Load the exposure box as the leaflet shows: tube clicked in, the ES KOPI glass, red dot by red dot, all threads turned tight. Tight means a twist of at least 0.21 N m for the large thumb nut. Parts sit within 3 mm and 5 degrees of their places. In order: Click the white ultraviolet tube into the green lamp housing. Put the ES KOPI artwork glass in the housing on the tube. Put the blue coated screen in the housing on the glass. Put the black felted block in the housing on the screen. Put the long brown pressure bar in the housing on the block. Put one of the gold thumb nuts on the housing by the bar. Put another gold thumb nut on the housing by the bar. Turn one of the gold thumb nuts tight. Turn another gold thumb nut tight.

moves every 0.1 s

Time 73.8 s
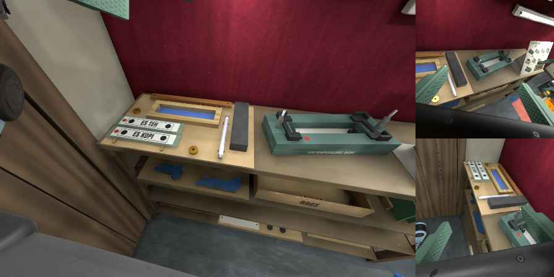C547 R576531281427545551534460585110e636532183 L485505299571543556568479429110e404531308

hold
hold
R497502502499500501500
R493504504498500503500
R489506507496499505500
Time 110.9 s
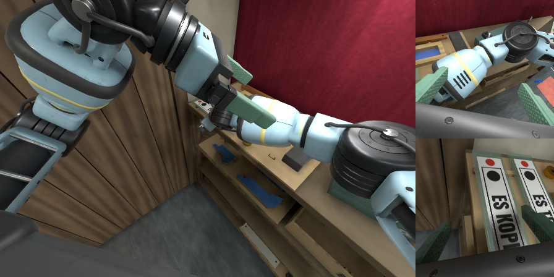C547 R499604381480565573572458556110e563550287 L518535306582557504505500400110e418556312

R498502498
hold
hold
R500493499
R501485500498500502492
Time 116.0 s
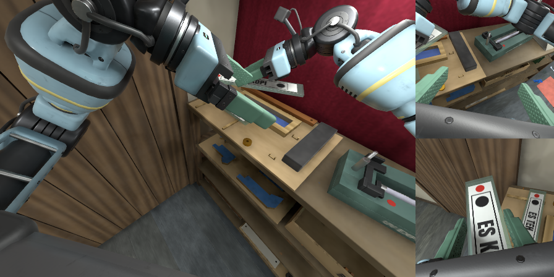C547 R521551361423557527534501594058e594543279 L518535306582557504505500400110e418556312

hold
hold
R500500499
hold
hold
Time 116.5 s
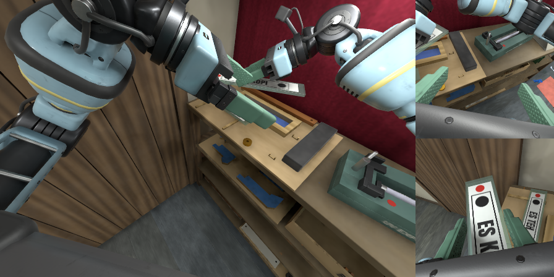C547 R521551361423557527534501594058e594543279 L518535306582557504505500400110e418556312

R500499500
B500500494
B500500482
B500500469
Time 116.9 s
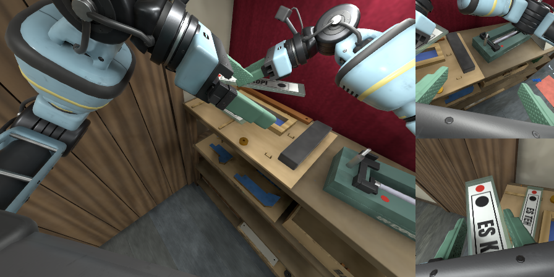C547 R521551361423557527534501594058e593543280 L518535306582557504505500400110e417556311

B500500458
B500501448
B500501439
R500499500500499500500 B500501432
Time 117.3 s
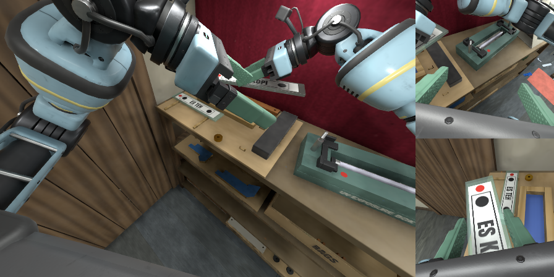C547 R521551361423557527534501594058e592543281 L518535306582557504505500400110e415556310

B501500428
B501500425
B500501424
B500501425
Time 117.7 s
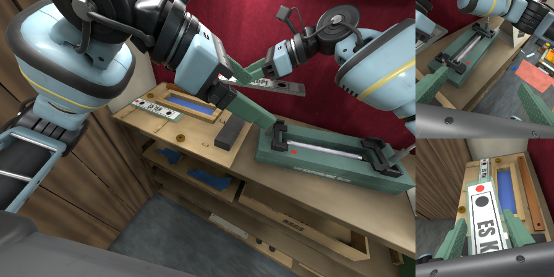C547 R521551361422557527533501594058e594543278 L518535306582558504505500400110e418556311

B500501429
B500500435
B500500443
B500500452
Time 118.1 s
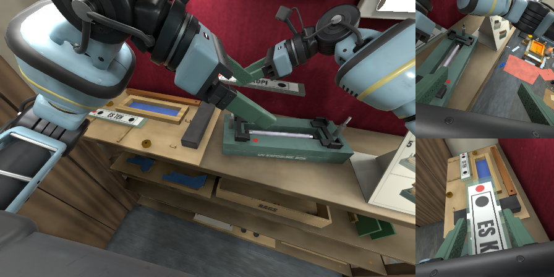C547 R521551361422557527533501594058e594543279 L518535306582558504505500400110e418556312

B500501463
B500501475
B500500487
hold
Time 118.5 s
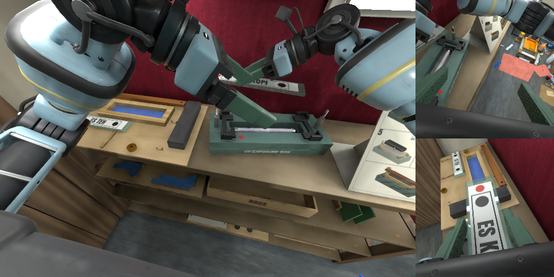C547 R521551361422557526533501594058e594543279 L518535306582558504505500400110e418556312

hold
hold
hold
hold
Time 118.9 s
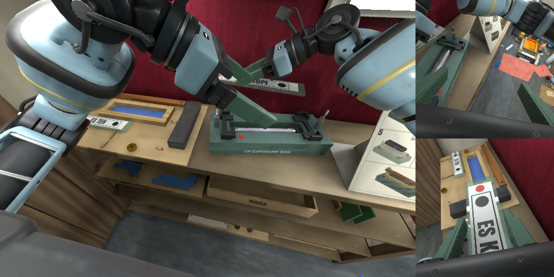C547 R521551361422557526533501594058e594543279 L518535306582557504505500400110e418556312

R501500499
R505502497500497500500
R511506494500494500500
R519510491500490500500
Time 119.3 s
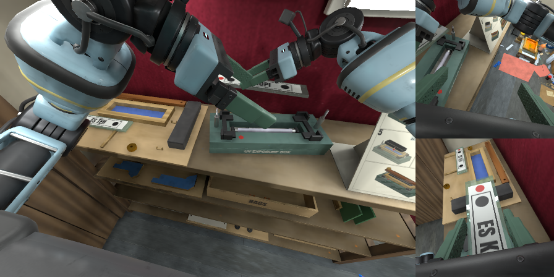C547 R524553359421557522527501596058e595544278 L518535306582557504505500400110e418556312

R525513488500487500500
R528516485500485500500
R527519484501485500500
R519524488500489500500
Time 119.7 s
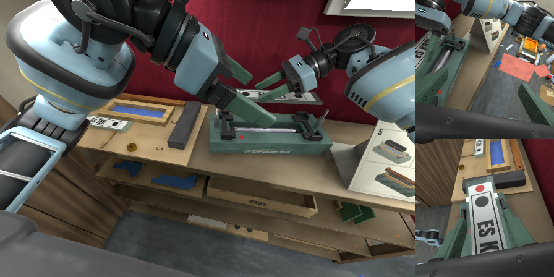C547 R535560354418557507508500600058e597548277 L518535306582557504505500400110e418556312

R510529493500494499500
R504532497500497499500
R501530499
R500525500
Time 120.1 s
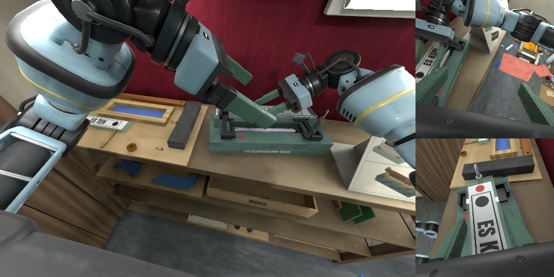C547 R538573352418557501502500600058e597554276 L518535306582557504505500400110e418556312

R500518500
R500509500
hold
hold
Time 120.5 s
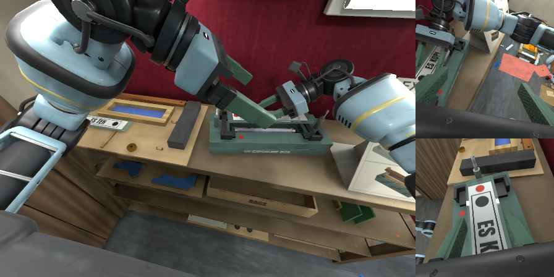C547 R537578352418557502502500600058e597557276 L518535306582557504505500400110e418556312

R502506498500501498500
R503512497500501497500
R503514498
R501511499500500499500
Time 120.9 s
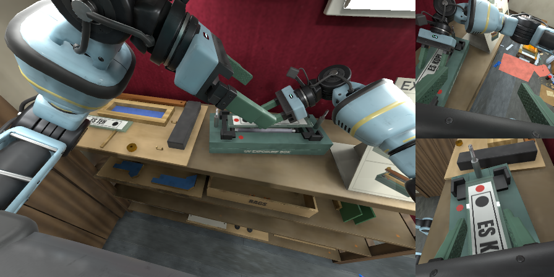C547 R538583351420559502503500600058e598559275 L518535306582557504505500400110e418556312

R501507499
R501502499
hold
hold
R500500500
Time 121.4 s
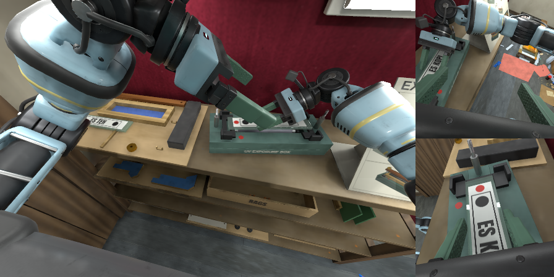C547 R538584351420560502503500600058e598560274 L518535306582557504505500400110e418556312

R500501500500500499500
R500502501500500498500
R500502501500501498500
R499502500
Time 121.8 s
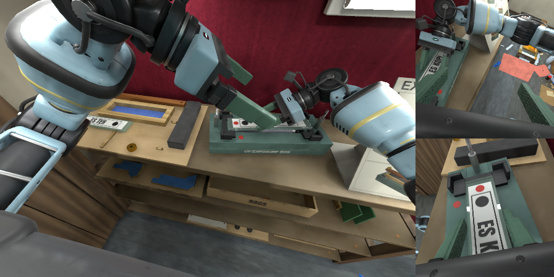C547 R538585351421561503504500600058e598559274 L518535306582557504505500400110e418556312

R498502499498500500500
R497502499496500500500
R498501499496500501500
R500501500496501502500
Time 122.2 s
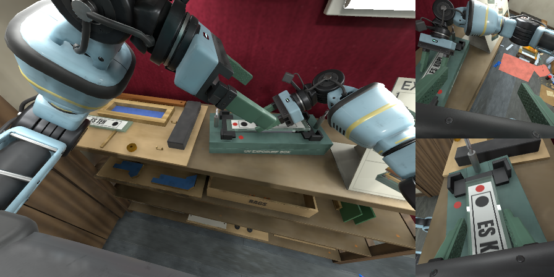C547 R538586351420560500504505600058e596560275 L518535306582557504505500400110e418556312

R500501500498500502500
R500501500499500502500
hold
R499500501
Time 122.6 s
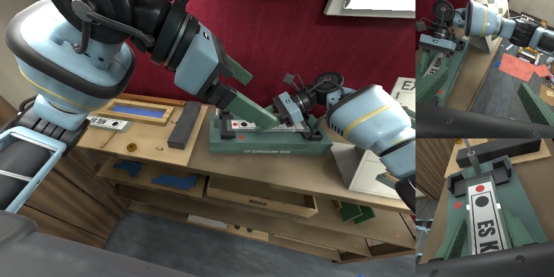C547 R538587351419558499504507600058e595560276 L518535306582557504505500400110e418556312

R499500502500499500500
R500500503501499500500
R500500501503500500500
R500500500505500500500
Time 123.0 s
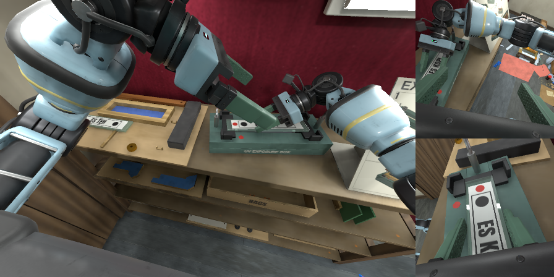C547 R538587352419558500503504600058e595560276 L518535306582557504505500400110e418556312

R500502499505500501500
R501503499504500501500
hold
hold
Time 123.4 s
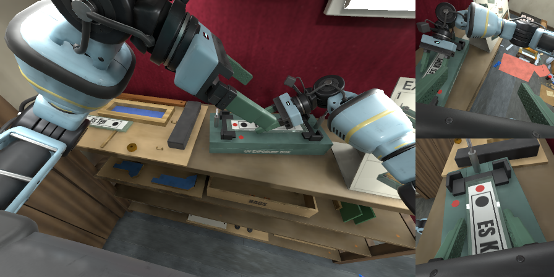C547 R538588351418557502503500600058e597562274 L518535306582557504505500400110e418556312

R500502500500500500515
hold
hold
hold
R500500500
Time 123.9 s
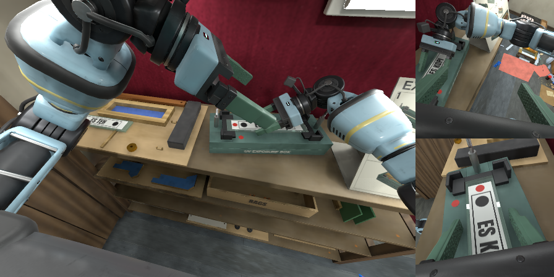C547 R538588351418557503503499600073e597562274 L518535306582557504505500400110e418556312

R501493500
R501483500
R500473500
R499468500
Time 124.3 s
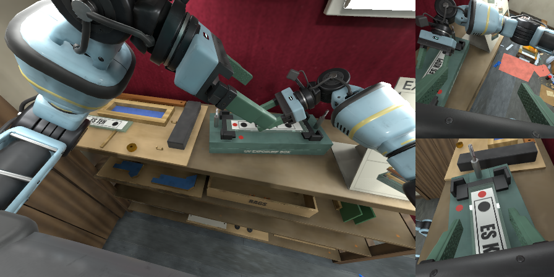C547 R538583351418557503503500600073e598559274 L518535306582557504505500400110e418556312

R499466501500501500500
R498467502500501500488
R493469508500504500500
R486473515500508500475
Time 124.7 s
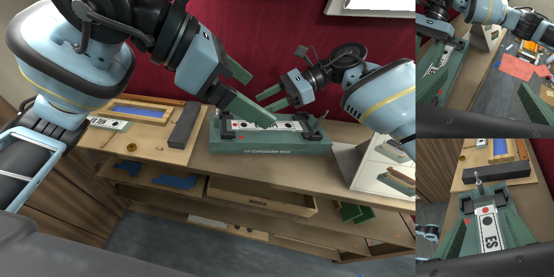C547 R536567353418557505506500600061e597552276 L518535306582557504505500400110e418556312

R479484522500512500500
R473495527500515500489
R470500529500517500500
R469501528500517500500
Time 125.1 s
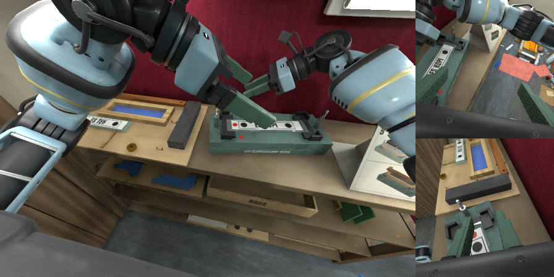C547 R526563364421557522527500596036e591549280 L518535306582558504505500400110e418556312

R470501526500516499500
R472501523501515499500e484492507
R478501518501512500500e487492506
R486501512501508500500
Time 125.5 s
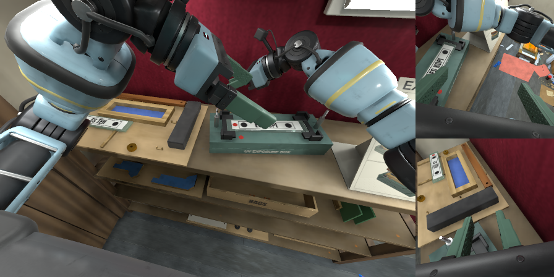C547 R514563373428558538546500589036e584546283 L518535306582557504505500400110e418556312

R493500506500504500500
hold
hold
R500501500
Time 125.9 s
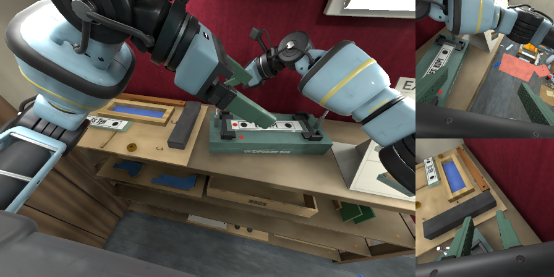C547 R512563375429558540549500587036e582546284 L518535306582557504505500400110e418556312

B500500501
B500501508
R500500500 B501504521
B502506535
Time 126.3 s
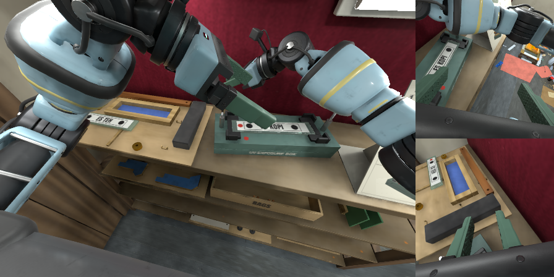C547 R512563375429558540549500587036e583546282 L518535306582558504505500400110e419556313

B502509548
B502511559
B503512567
B503512571
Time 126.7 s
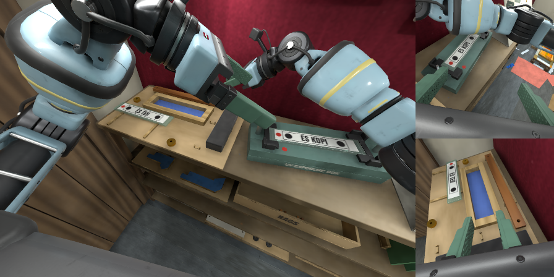C547 R512563375429558540549500587036e585546281 L518535306582557504505500400110e422556313

B503512572
B503512570
B502512565
B502510557
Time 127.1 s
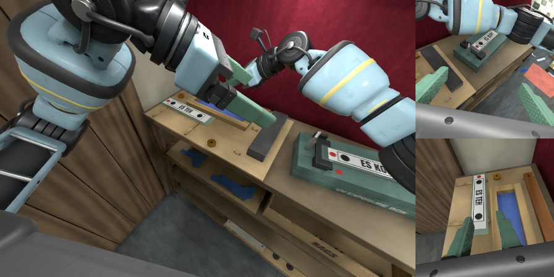C547 R512563375429558540549500587036e585546281 L518535306582557504505500400110e421556313

B502508546
B502506533
B501503518
hold
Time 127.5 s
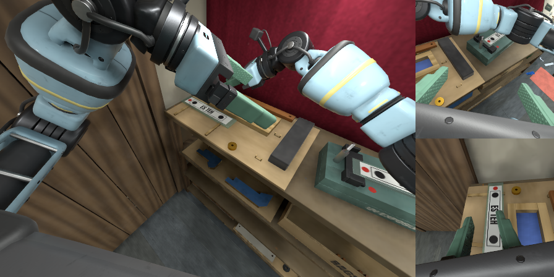C547 R512563375429558540549500587036e583546283 L518535306582557504505500400110e418556312

hold
hold
hold
hold
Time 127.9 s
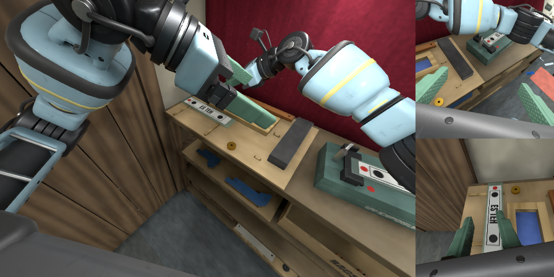C547 R512563375429558540549500587036e582546284 L518535306582557504505500400110e418556312

R504508506500503500500
R509516512500507500500
R514525519500511500500
R517529522501514500500
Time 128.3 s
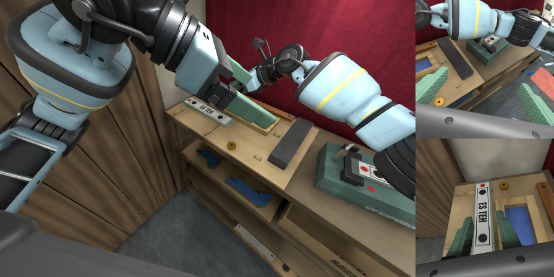C547 R515570380433558547557500582036e582548284 L518535306582557504505500400110e418556312

R514527519501512500500
R511518514500509500500
R506509507
hold
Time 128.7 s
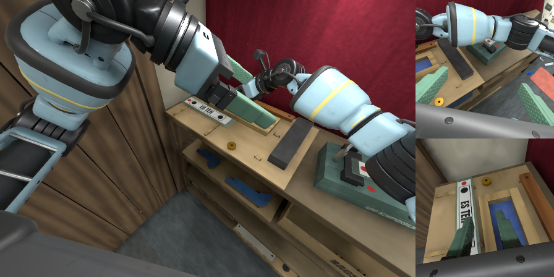C547 R520578386440558555568500574036e581551284 L518535306582557504505500400110e418556312

hold
hold
hold
R496508502500500500496
R492517503
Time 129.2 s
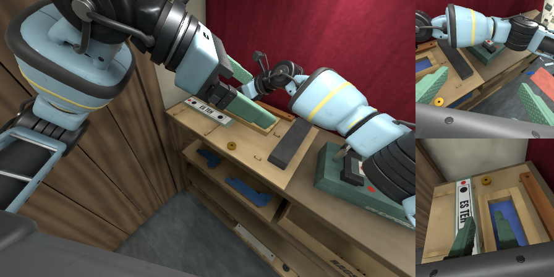C547 R519581387440558555568500574032e580552284 L518535306582557504505500400110e418556312

R489525503
R490527504501499500500
R493527503
R496523501500500500500
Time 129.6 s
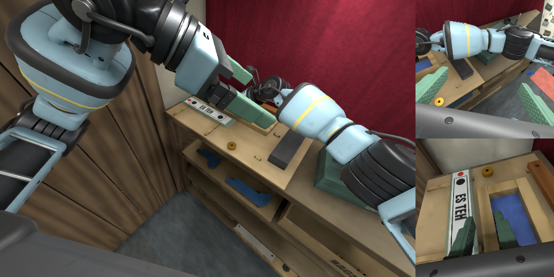C547 R516592388439557555567500574032e574558284 L518535306582558504505500400110e418556312

R499517500
R500512500
R502506502
R503502504
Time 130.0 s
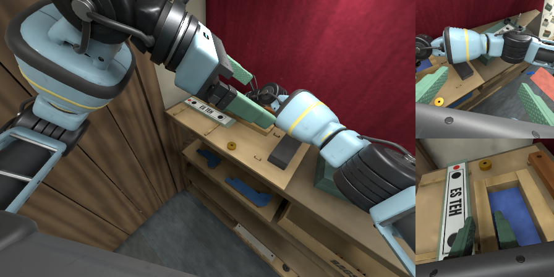C547 R516596389439557555567500574032e572561284 L518535306582557504505500400110e418556312

R503500504
R503500503
R503501502
R501502501
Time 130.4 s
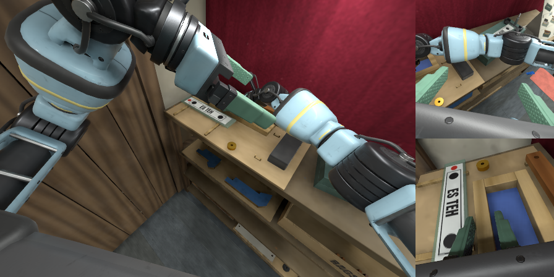C547 R517596390439557555567500574032e570560285 L518535306582557504505500400110e418556312

R499504499
R499505499
R499505499
R499503499
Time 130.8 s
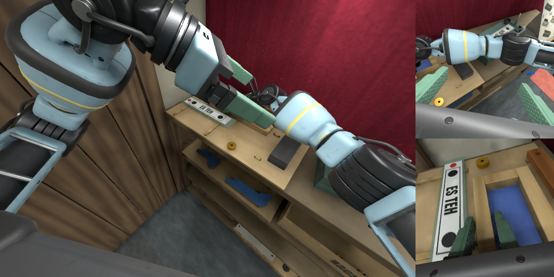C547 R516598389439557555567500574032e570561284 L518535306582557504505500400110e418556312

hold
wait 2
R500500500500500500484
hold
hold
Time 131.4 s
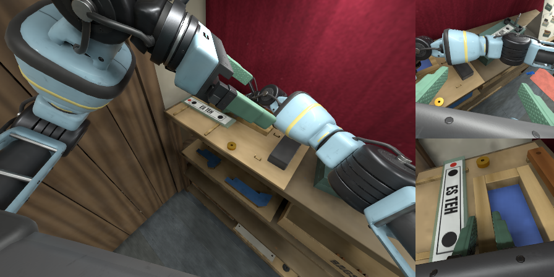C547 R516598389439557555567500574025e570561284 L518535306582557504505500400110e418556312

hold
hold
hold
R500490500
R500478500
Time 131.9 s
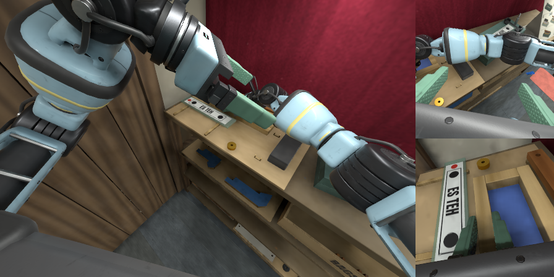C547 R516596389439557555567500574024e570561284 L518535306582557504505500400110e418556312

R500468499
R500463497500498500500
R499460491500495500500
R499460484500493500500
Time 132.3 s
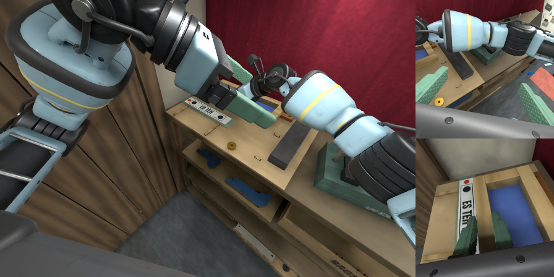C547 R516582387438557553565500576024e575554285 L518535306582557504505500400110e418556312

R498461473500488499500
R497461463500484500500
R497461458500482500500
R498461457500481500500
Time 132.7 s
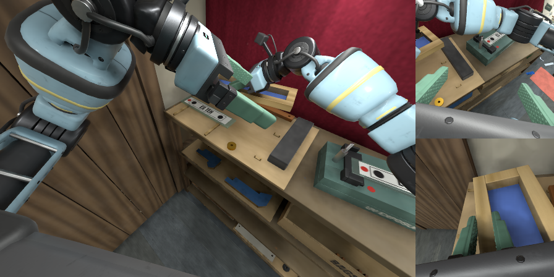C547 R515563370427558537545500589024e586548282 L518535306582557504505500400110e418556312

R499462458500481500500
R500465461500482500500
R500472469500486500500
R500481479500490500500
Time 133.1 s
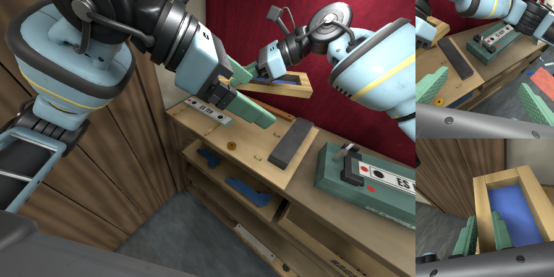C547 R515550355421558519523500597024e592544280 L518535306582557504505500400110e418556312

R499491489
hold
hold
hold
R500499500 B500499499
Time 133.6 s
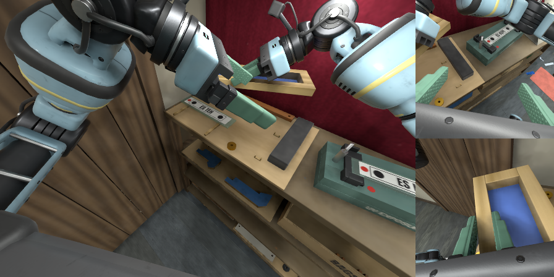C547 R515549353420558517521500598024e593543279 L518535306582557504505500400110e418556312

B499497492
B498493480
B497488465
B496484452
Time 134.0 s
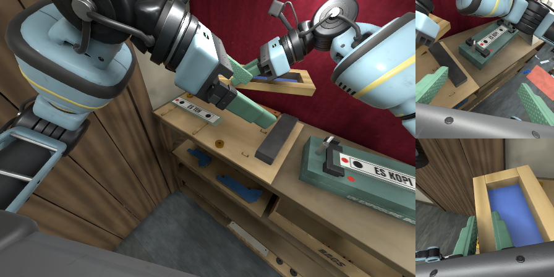C547 R515549353420558517521500598024e591543281 L518535306582557504505500400110e415556311

B494480441
B493477434
B493476429
B493476428
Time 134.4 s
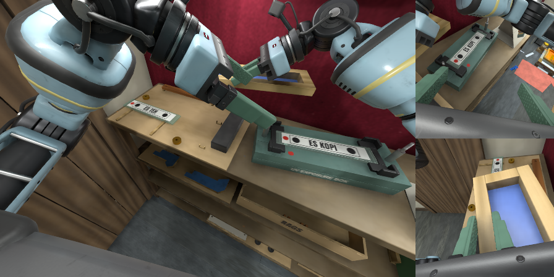C547 R515549353420557517521500598024e589543283 L518535306582558504505500400110e413556310

B493477429
B494478434
B494480442
B495484453
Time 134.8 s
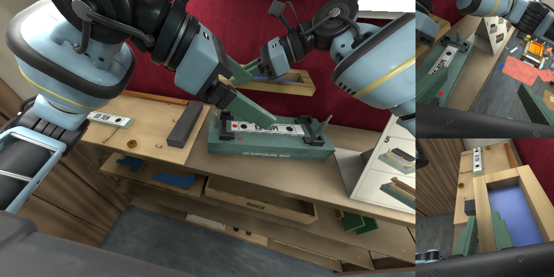C547 R515549353420557517521500598024e590543282 L518535306582558504505500400110e414556311

B497488465
B499493479
hold
hold
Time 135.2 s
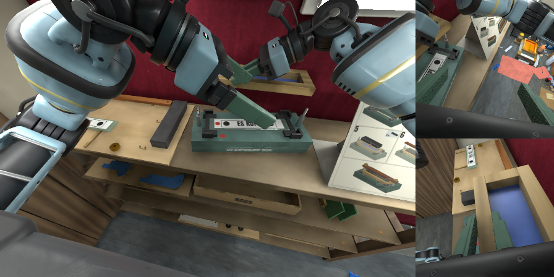C547 R515549353420557517521500598024e593543279 L518535306582558504505500400110e418556312

hold
hold
hold
hold
